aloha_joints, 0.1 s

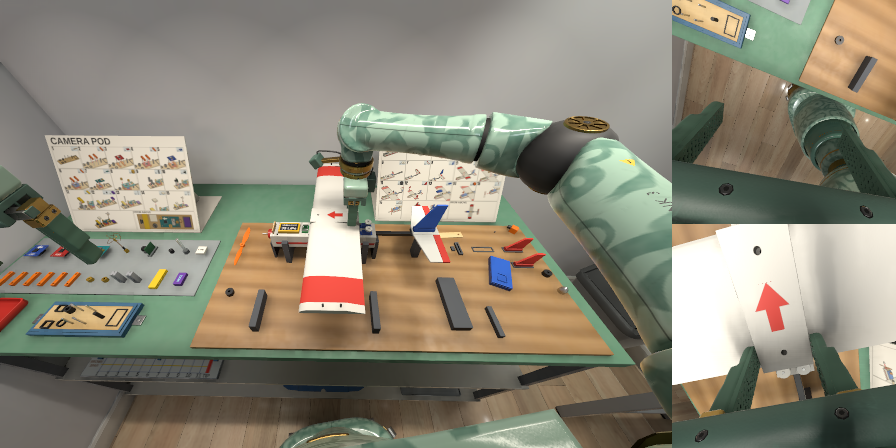R joints 100 22 -97 80 125 -100 7, 547 -105 180, 0 2 -100, 99 -15 0, 49. L joints 138 74 -109 122 154 -126 93, 365 342 330, 0 0 -100, 0 -100 0, 110. Torso joints 328. Base. Head -8 46. Camera 150 -11 565, 69 -10 -72, -14 -99 0
[2.410, 1.291, -1.910, 2.135, 2.693, -2.194, 1.622, 1.00, 1.744, 0.389, -1.701, 1.388, 2.180, -1.747, 0.115, 0.44, 0.328, 0.000, 0.000, 0.000, -0.138, 0.805]

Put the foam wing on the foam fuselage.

[2.410, 1.292, -1.910, 2.135, 2.693, -2.194, 1.621, 1.00, 1.727, 0.395, -1.698, 1.397, 2.151, -1.725, 0.110, 0.43, 0.328, 0.000, 0.000, 0.000, -0.138, 0.806]
